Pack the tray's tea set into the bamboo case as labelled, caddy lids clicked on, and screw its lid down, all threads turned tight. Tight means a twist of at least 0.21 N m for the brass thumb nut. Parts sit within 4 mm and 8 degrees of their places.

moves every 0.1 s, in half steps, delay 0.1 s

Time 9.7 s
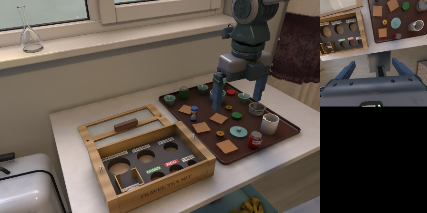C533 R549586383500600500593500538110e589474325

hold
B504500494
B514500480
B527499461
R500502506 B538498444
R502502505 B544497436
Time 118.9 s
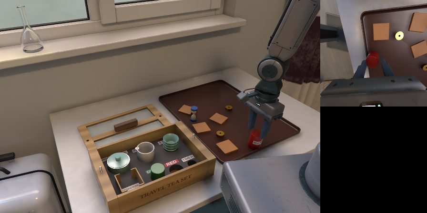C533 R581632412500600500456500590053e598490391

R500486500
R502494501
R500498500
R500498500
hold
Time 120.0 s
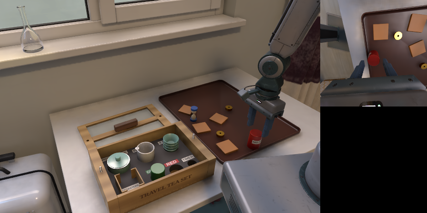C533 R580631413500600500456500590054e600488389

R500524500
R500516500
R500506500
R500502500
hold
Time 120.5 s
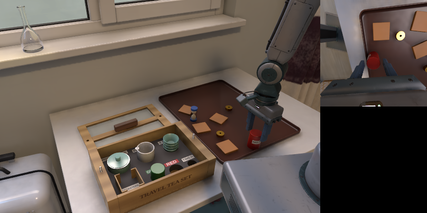C533 R580635413500600500456500590054e596491394

R500500500500500500477
hold
hold
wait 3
R500488500500500500490
R498472499
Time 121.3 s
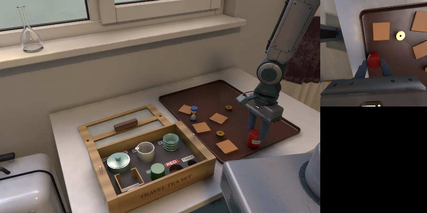C533 R580635413500600500456500590039e596491394

R491446496
R478430489
R448434480
R418452468
R399470461
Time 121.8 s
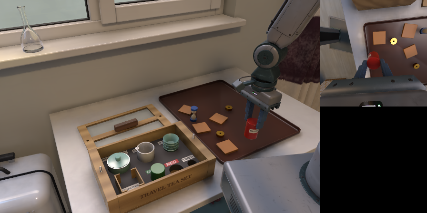C533 R573620410500600501456499590038e600484381

R396480458
R397484456
R400484455
R400484453
R402482449
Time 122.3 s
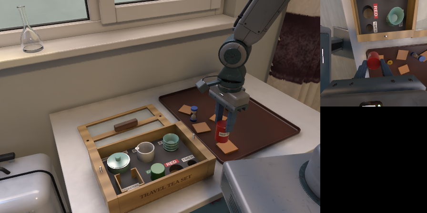C533 R546615398500600501456500590038e587481376

R401484447
R403484445
R407488447
R414494450
R435506462
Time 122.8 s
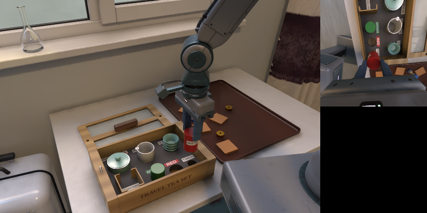C533 R520611384500600500456500590038e574482373

R460516476
R481516488
R493510495
hold
R502502501
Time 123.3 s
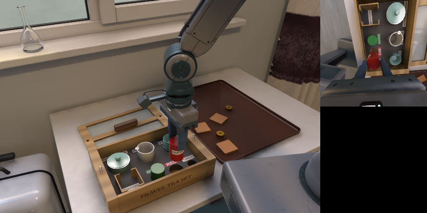C533 R512614379500600500456500590038e566485375

hold
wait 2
R500510500
R502524501
R502544501
R502554501
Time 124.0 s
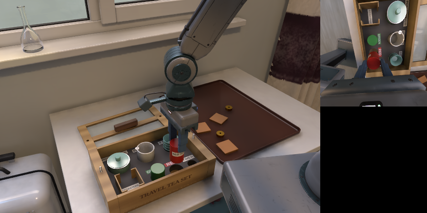C533 R513617380500600500456500590038e564487376

R500550500
R500538500
R500532500
R502530501
R500528500
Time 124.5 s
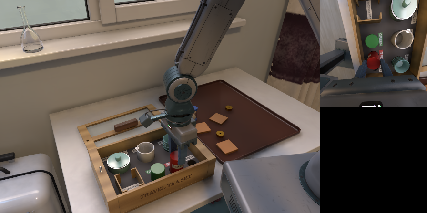C533 R513628380500600500456500590038e556493379

R500524500501500498500
R500514500
hold
hold
R502502501500500500511
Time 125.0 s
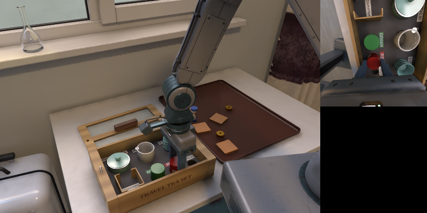C533 R513633380500600501456500590038e551495380

R500500500
hold
hold
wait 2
R502486501
R501470503
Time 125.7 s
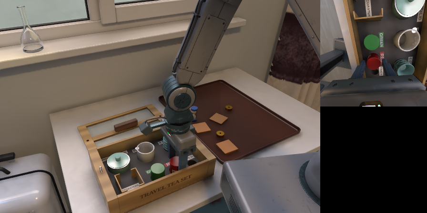C533 R513633380500600501456500590049e551495380

R503448508
R505436519500500500490
R515444549
R525464580
R529488601
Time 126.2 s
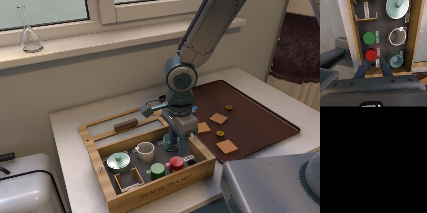C533 R514621385500600501456499590039e563489379

R529502608
R531508608
R533510609e539526556
R533510609
R531510608
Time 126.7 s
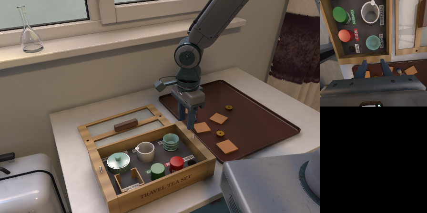C533 R522620412501600500456500590039e574493392

R531510608
R532512607501500503500
R531516602
R526520594
R518522569
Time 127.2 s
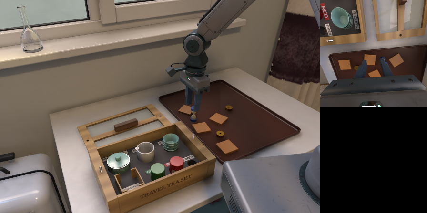C533 R531624440499600500456500590039e583502405

R511524543
R505518519
R502512507
hold
R500502500
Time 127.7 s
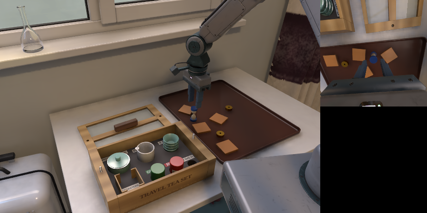C533 R534629451500600500456499590039e584509411

hold
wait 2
R501506498
R501516498
R500528500
R500534500
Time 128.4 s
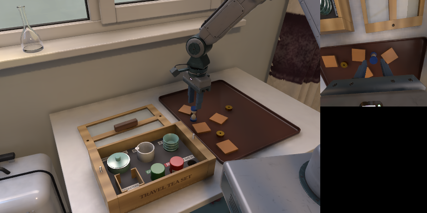C533 R534630451500600501456499590039e583510411

R502530501
R500520500
hold
R500502500
hold
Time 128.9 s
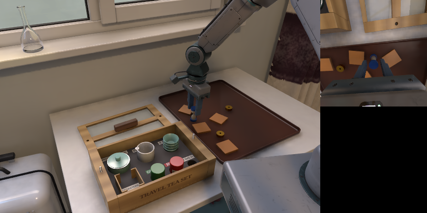C533 R534637451500600501456499590039e582513414

R500500500500502500477
hold
hold
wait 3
R501488498
R501474492
